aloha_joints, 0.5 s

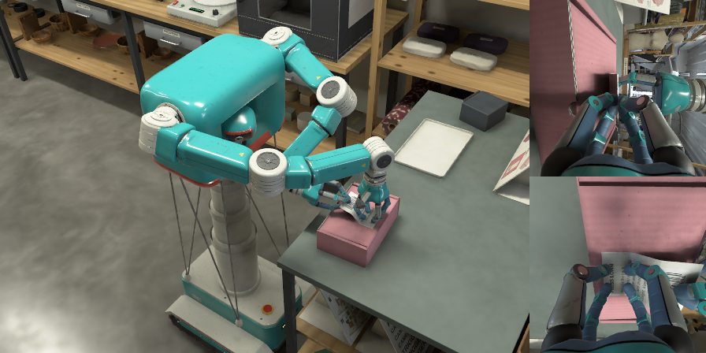R joints 86 9 -68 49 79 -90 -84, 537 5 90, 0 -2 -100, -76 65 -1, 28, tips 0 -21 123, 21 0 123, 0 20 123, -21 0 123. L joints 96 -2 -108 91 37 -115 1, 461 -2 110, 90 36 -25, -7 68 73, 0, tips 0 6 122, 6 0 122, 0 -5 123, -6 0 124. Torso joints 422. Base. Camera 1020 -1045 1206, -48 59 -65, 80 59 -6
[1.667, -0.030, -1.881, 1.595, 0.648, -2.001, 0.023, 0.00, 0.000, 0.006, 0.122, 0.006, 0.000, 0.122, 0.000, -0.005, 0.123, -0.006, 0.000, 0.124, 1.495, 0.155, -1.179, 0.862, 1.380, -1.574, -1.462, 0.22, 0.000, -0.021, 0.123, 0.021, 0.000, 0.123, 0.000, 0.020, 0.123, -0.021, 0.000, 0.123, 0.422, 0.000, 0.000, 0.000]

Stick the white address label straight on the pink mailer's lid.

[1.667, -0.028, -1.881, 1.594, 0.648, -1.999, 0.022, 0.00, 0.000, -0.018, 0.102, -0.030, -0.002, 0.085, -0.001, 0.034, 0.077, 0.034, -0.002, 0.080, 1.479, 0.138, -1.186, 0.836, 1.369, -1.553, -1.476, 0.23, 0.000, -0.021, 0.123, 0.020, 0.000, 0.123, 0.000, 0.022, 0.123, -0.020, 0.000, 0.123, 0.421, 0.000, 0.000, 0.000]
